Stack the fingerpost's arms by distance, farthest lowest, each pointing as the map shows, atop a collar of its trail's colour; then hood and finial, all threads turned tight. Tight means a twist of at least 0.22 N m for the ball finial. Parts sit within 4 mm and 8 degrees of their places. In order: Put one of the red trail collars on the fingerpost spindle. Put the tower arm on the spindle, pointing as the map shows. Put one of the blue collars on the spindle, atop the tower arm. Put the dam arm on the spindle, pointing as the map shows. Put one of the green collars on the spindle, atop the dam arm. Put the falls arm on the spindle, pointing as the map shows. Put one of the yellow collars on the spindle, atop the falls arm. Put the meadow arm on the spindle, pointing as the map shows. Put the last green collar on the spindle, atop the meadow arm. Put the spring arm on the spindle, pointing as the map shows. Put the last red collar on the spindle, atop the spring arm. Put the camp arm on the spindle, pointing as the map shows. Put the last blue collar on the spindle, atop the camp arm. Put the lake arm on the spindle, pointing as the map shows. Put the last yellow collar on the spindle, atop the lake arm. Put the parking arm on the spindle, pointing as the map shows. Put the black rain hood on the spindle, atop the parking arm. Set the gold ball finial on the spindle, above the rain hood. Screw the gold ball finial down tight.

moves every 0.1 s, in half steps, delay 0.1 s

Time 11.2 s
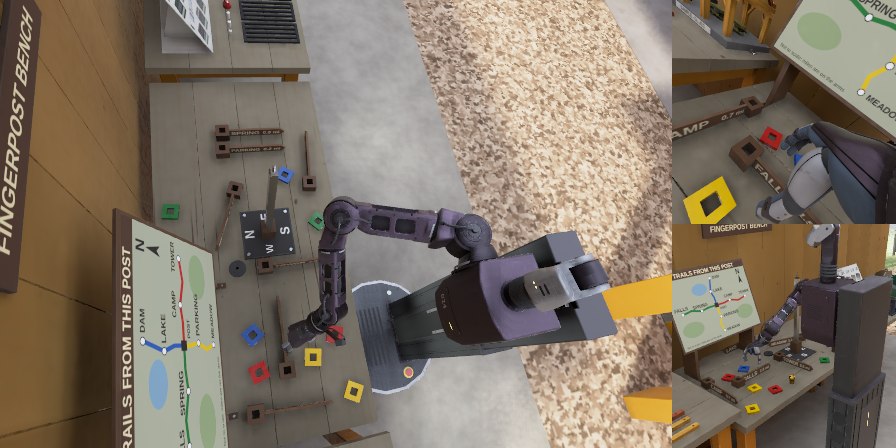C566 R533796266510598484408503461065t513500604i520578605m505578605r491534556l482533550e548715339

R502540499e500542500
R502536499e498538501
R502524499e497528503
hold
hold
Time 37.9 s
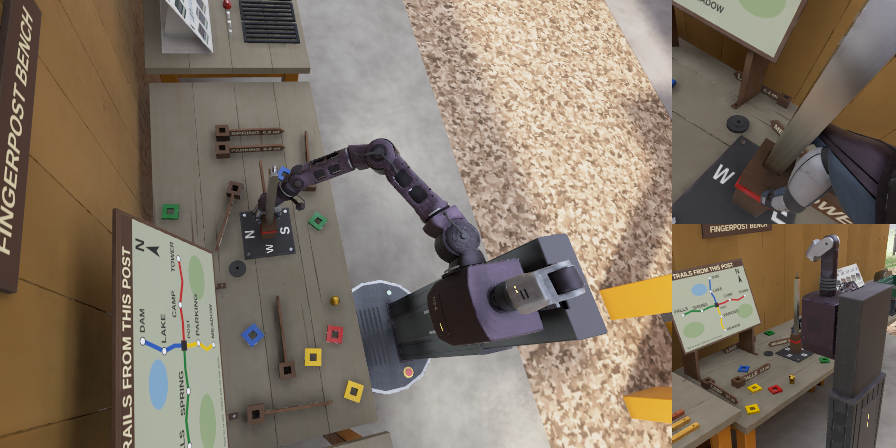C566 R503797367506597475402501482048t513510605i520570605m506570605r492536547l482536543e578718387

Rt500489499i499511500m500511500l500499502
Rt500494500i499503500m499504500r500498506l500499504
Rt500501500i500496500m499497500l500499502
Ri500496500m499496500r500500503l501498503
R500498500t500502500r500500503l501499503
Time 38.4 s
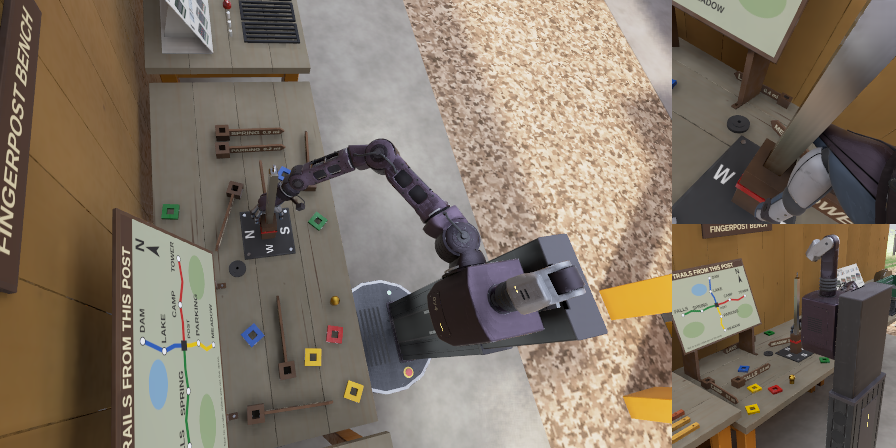C566 R503797367506597475402501482068t513499604i520579606m506580605r492534552l482534546e578718387

Rr500500502l501500503
Rl500500502
Rr500500501
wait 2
R499490506t500499500i500501500m500501500
R498480517
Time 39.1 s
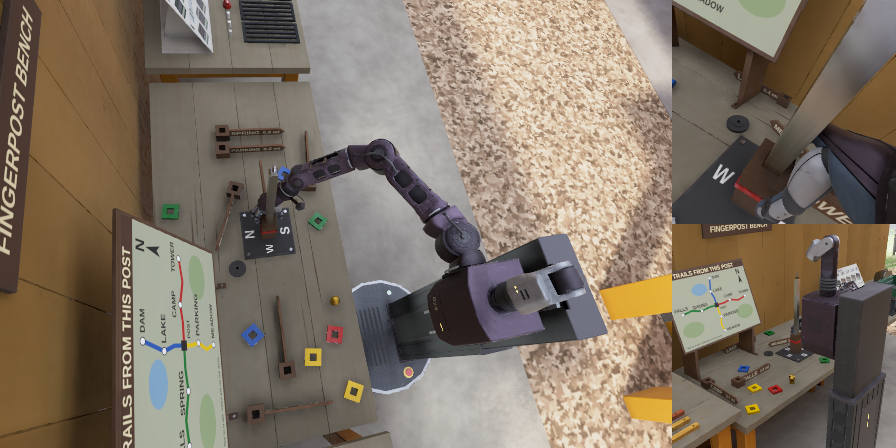C566 R502797367506597475402501482064t513501604i520577606m505578605r492534555l482533550e578718387

R497468531
R494460541
R497460538499500498500
R505464532499502496500
R525464524500506490500
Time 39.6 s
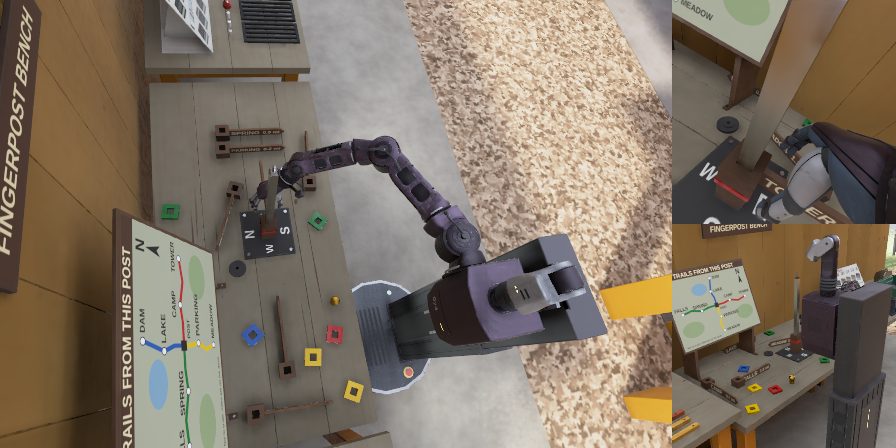C566 R501790374506597475402501482066t513500604i520578606m505579605r492534555l482533550e580716389

R548458518500508482500
R573454510499512473500
R589454502496516467500
R589460489498518466500
R580470471499518467500
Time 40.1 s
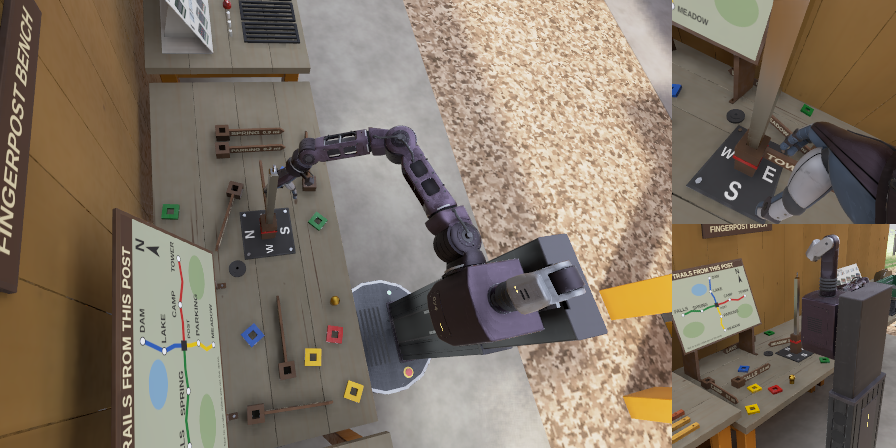C566 R515779379521594472402519490066t513500604i520578606m505579605r492534555l482533550e591711395

R558482445500516472500
R538492420501516479500
R516504399503514485500
R500512386506514488500
R485518380507512492500
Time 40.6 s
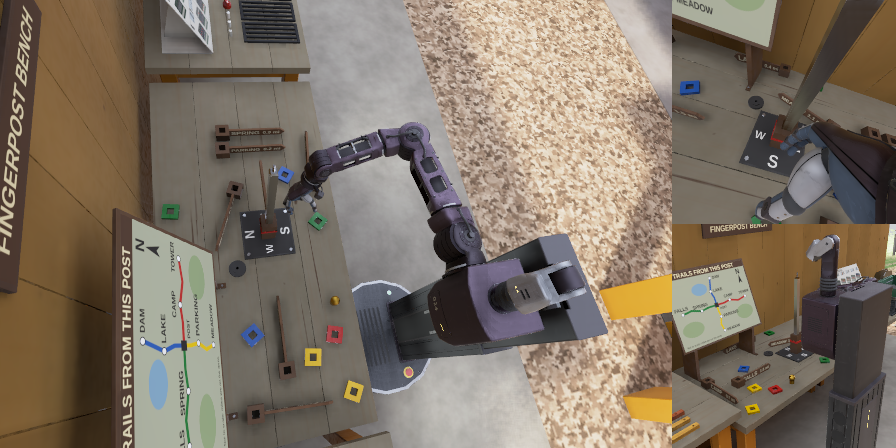C566 R529775365536588469408539505066t513500604i520578606m505579605r492534555l482533550e597710397

R478520381506512495500
R474524385506512498500
R472528386507512502500
R470532387507514505500e409490435
R470532390505518506500e414490426
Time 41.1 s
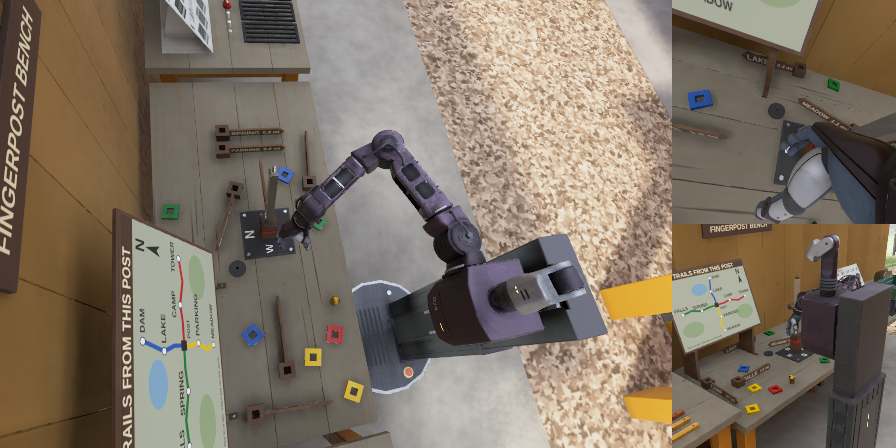C566 R523781335536589471411542517066t513500604i520578606m505579605r492534555l482533550e577710387

R466534394505522509500
R467540396504524512500
R465544400504528517500
R465548402505530522500
R465550410505532525500e453542404
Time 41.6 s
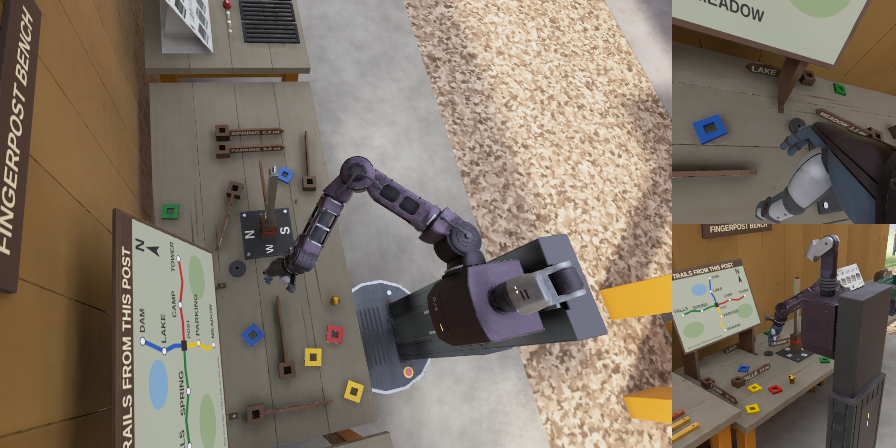C566 R514791308523593470413533536066t513500604i520578606m505579605r492534555l482533550e556713366

R467550418506532526500
R468548426507532525500
R469546427507532525500
R473542435508528522500
R477536446508524519500
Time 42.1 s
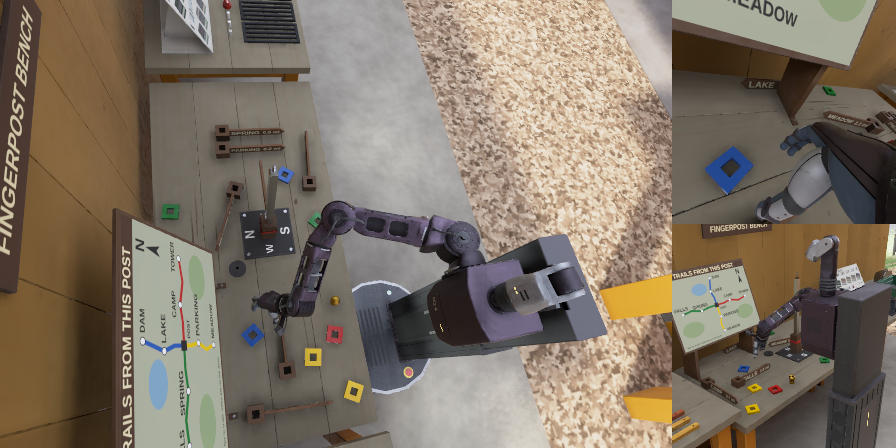C566 R505804287494596472421513560066t513500604i520578606m505579605r492534555l482533550e548726339

R483526460507518515500
R487520472506514511500
R492512484
R496506488501504504500
hold
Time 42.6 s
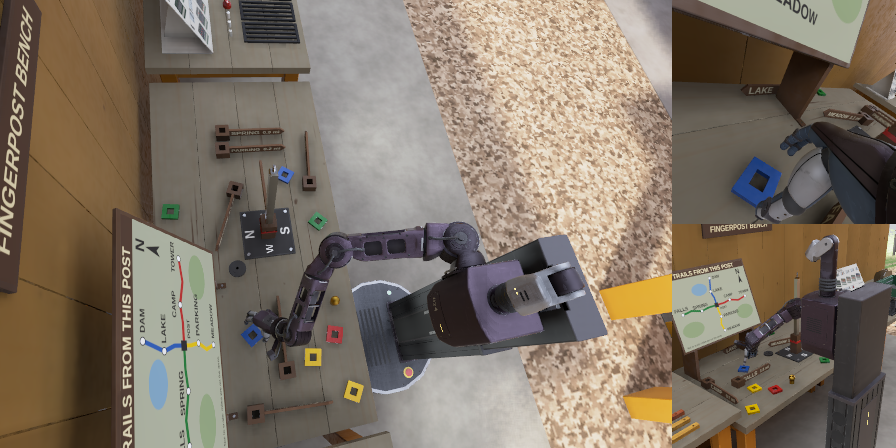C566 R499811277480596479430501571066t513500604i520578606m505579605r492534555l482533550e549735323

hold
hold
hold
R502510499e501502492
R502524499
R503534500
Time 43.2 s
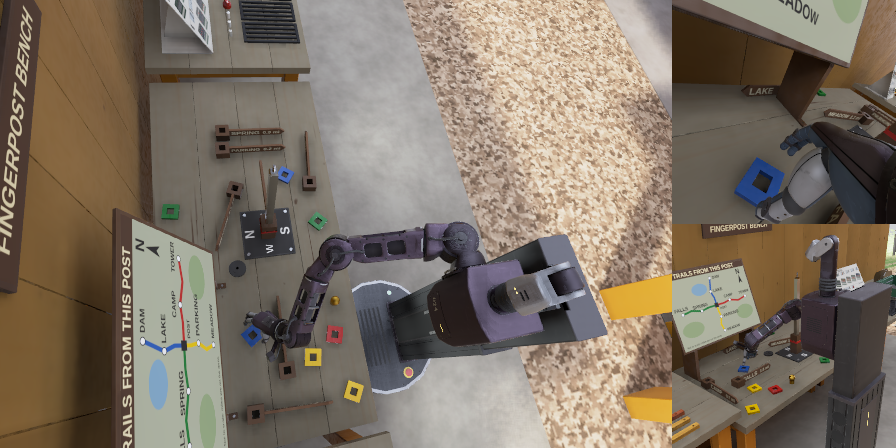C566 R499812277479595479430500572066t513500604i520578606m505579605r492534555l482533550e549735321

R503538500t500506500i500496500m500495500
R502536499
R502528499m500495500
R502518499t500505500i500496500m500495500
R502510499t500505500m500495500
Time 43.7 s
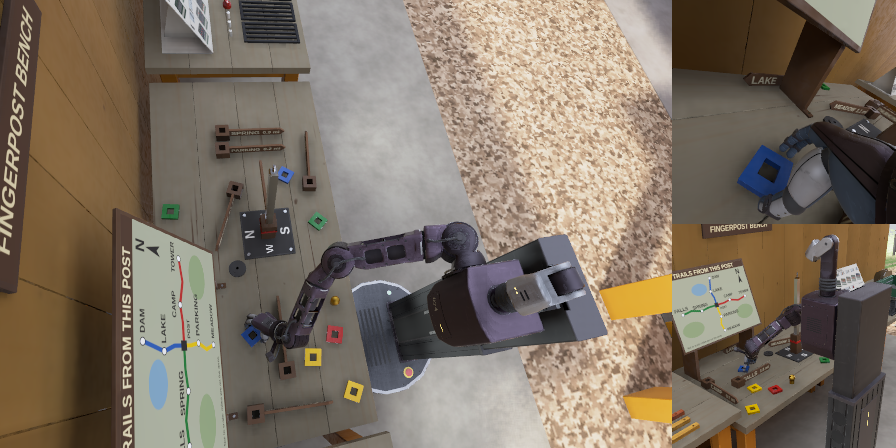C566 R499821277479596479430500572058t513505604i520575606m505575605r492534555l482533550e552741318

Rt500505500i500496500m500495500
Rt499500500i500496500m501500500
R502502499502502499500t499501500i500501500m500499500
Rt500510500i500497500m500496500r500500499
Rt501520498i499493500m499492499r500500497l501500498
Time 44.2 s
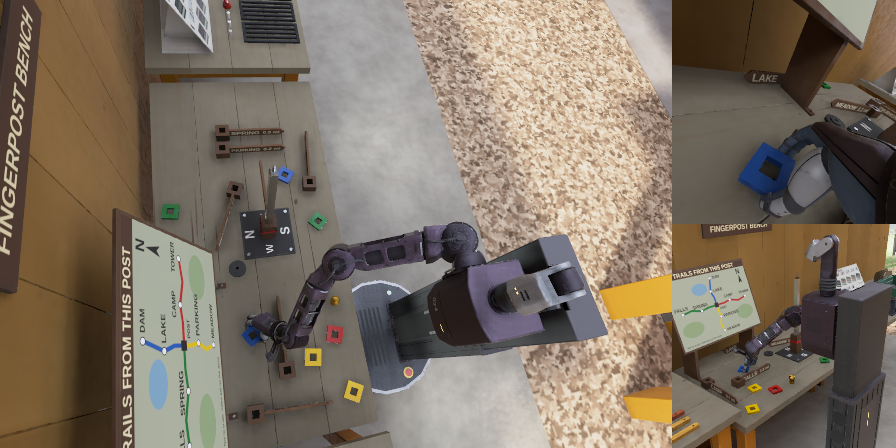C566 R499823277479596480431500572052t513506604i520571606m506571605r492534555l482533550e552742317

Rt502525496i499489499m499488498
Rt501523496
Ri499487499m499486498r500500498l501500498
Rr500500498
R504494499r500500498l500500498
R504484499
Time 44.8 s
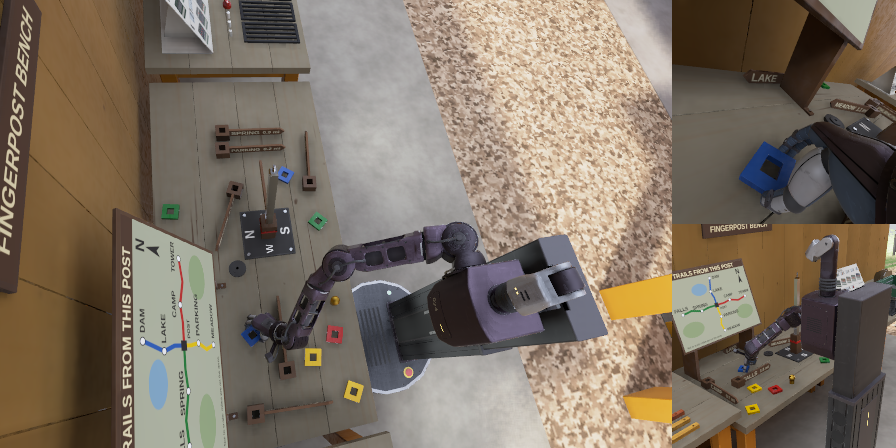C566 R499823277479596480431500572049t513509605i520571606m505571605r492534551l483533547e552743316

R500472500t502523496m500488497r500500498l500500498
R500462500500498503500e487470516
R501452507500494503500
R501444520501488502500t501524496i500489499r500501498l500501499
R499434534503480503500
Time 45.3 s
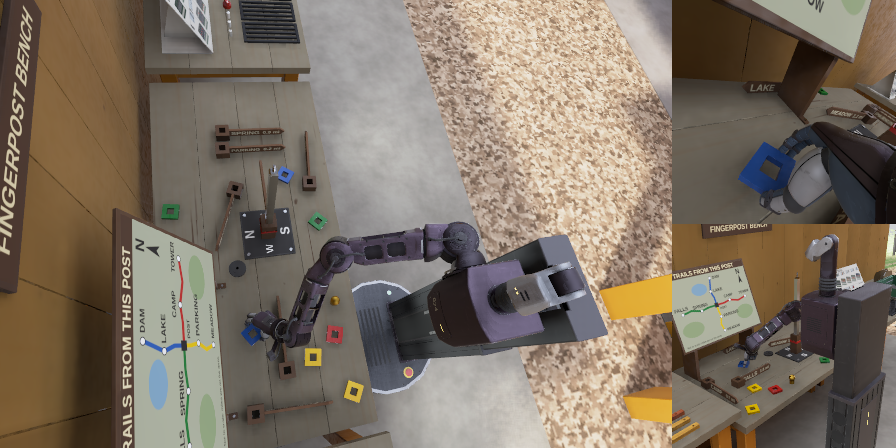C566 R499814278479595479429499570049t514509605i519570606m505570605r492534549l482533545e550737321

R497418547502474506500e486434584
R497408554503468507500e492424592
R497404557503466507500e505424601
R497404559501464507500e516426603
R497402559501464507500e528428604
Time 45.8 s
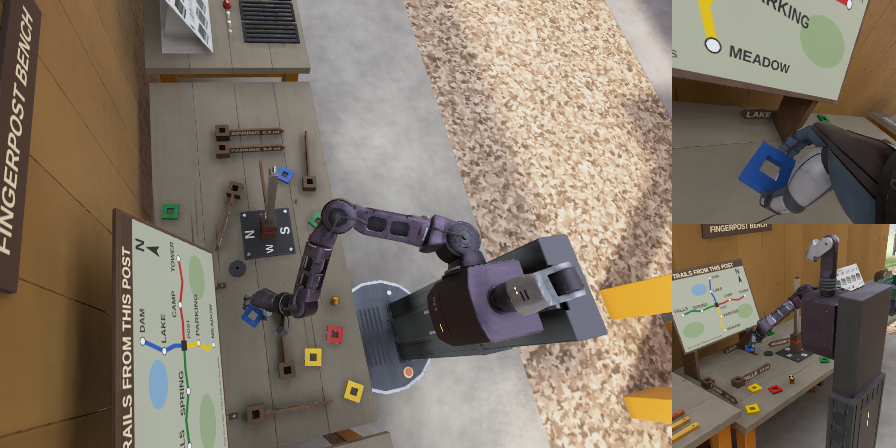C566 R498792291479595476414493550049t513509605i520570606m505570605r492535548l482534544e547721342

R498404558501466507500e536434595
R500402557502468506500
R501400556501470504500
R504400553501472504500e555444574
R505398550503474503500
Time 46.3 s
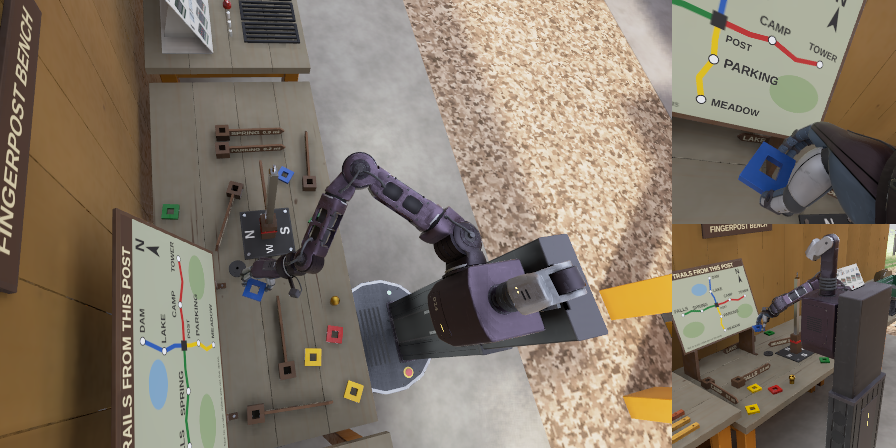C566 R497767306482594471403488523049t513509605i520570606m505570605r492535548l482534544e557704366

R508398548503478500500e558462559
R512398544503482500500e558476556
R514394543504484499500e554472544
R517396540506486498500e548468533
R517394540505488496500e547470529
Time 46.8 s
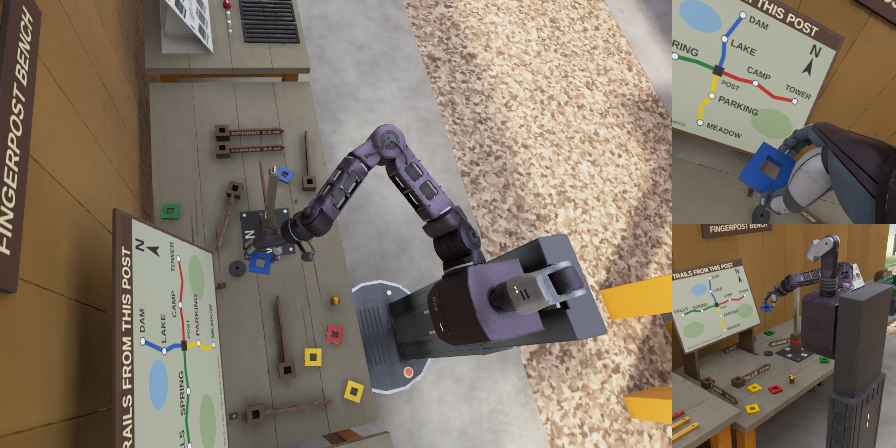C566 R500741318486595470401487505049t513509605i520570606m505570605r492535548l482534544e571694381

R518398545505488496500
R516400549503488495500
R514402553503488495500
R514404558502488493500
R510410564501486492500
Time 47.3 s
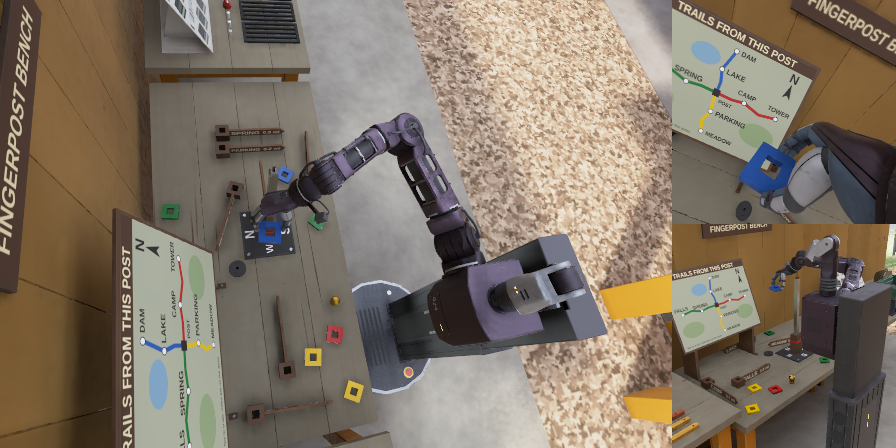C566 R504715331493596472401491495049t513509605i520570606m505570605r492535548l482534544e581689387

R507418572500486490500e514480501
R502428581501486492500e509478498
R499442588501488492500e501482494
R497462588499490493500e495492494
R493482580e496496495
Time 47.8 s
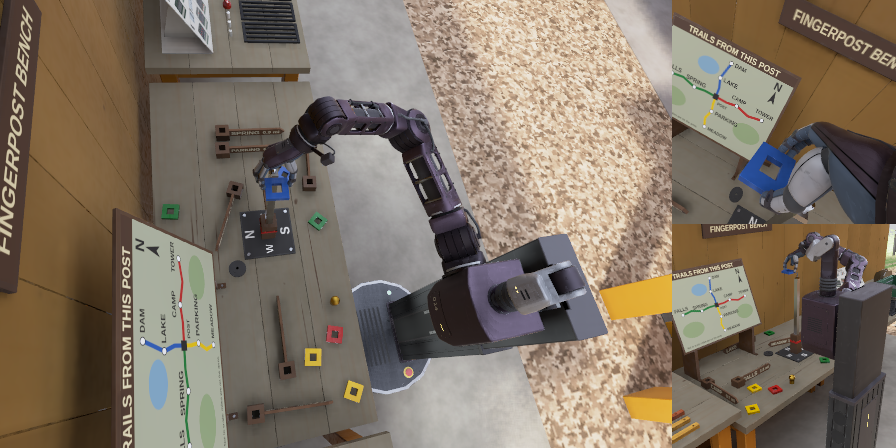C566 R505697352504596471401499483049t513509605i520570606m505570605r492535548l482534544e584684387

R492496566502498499500
R493504549
R495506532
R497504518
R499502508
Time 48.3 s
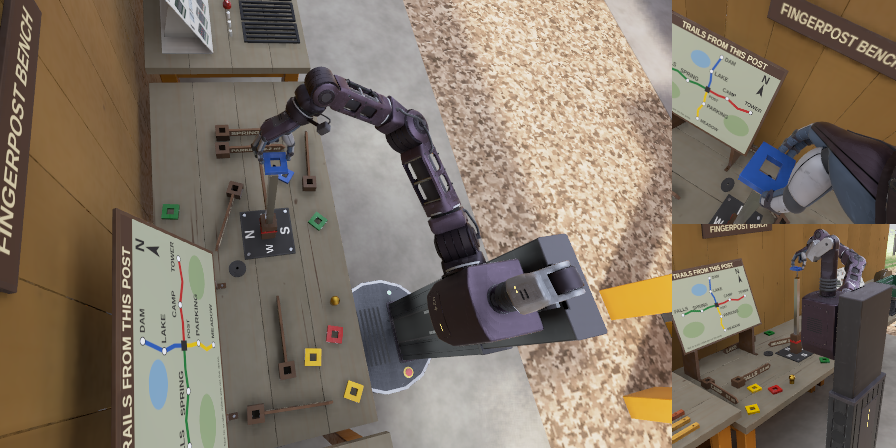C566 R503696366505596471402500481049t513509605i520570606m505570605r492535548l482534544e583684386

hold
hold
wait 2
R503512497500498500500
R502526496500496503500
R502538496
